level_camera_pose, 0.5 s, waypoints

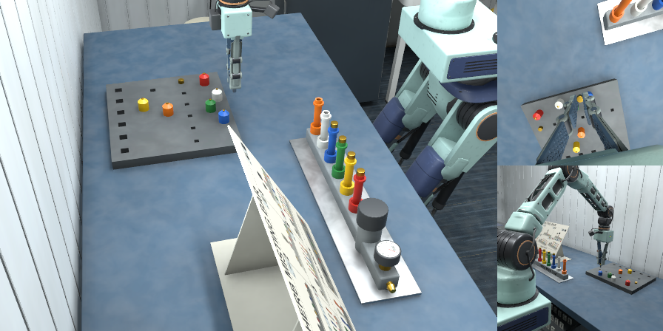R -37 710 1214, -2 100 0, 21 0 -98, 14. Base. Camera 834, 0 62 78, 100 1 0
R491678553498600500521500402014 B500500500

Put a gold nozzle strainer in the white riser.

R530665524499600500520500402009
